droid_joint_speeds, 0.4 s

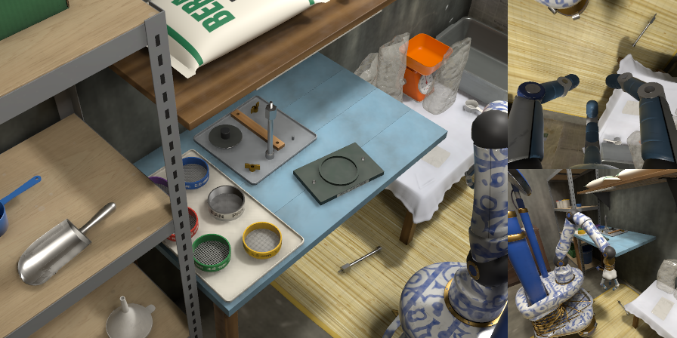R joints 24 21 -46 119 21 48 -65, 240 -330 581, 0 -1 -100, 95 -30 0, 40, tips 0 -28 147, 25 14 146, -24 14 147. Torso joints 155. Base. Camera -151 1088 2091, 45 -50 -74, -74 -67 0

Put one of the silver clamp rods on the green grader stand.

[0.00, 0.00, 0.00, 0.01, 0.00, 0.00, 0.01, 0.72, 0.000, 0.000, 0.000, 0.000, 0.000, 0.000, 0.000, 0.000, 0.000, -0.090, 0.000, 0.000, 0.000]
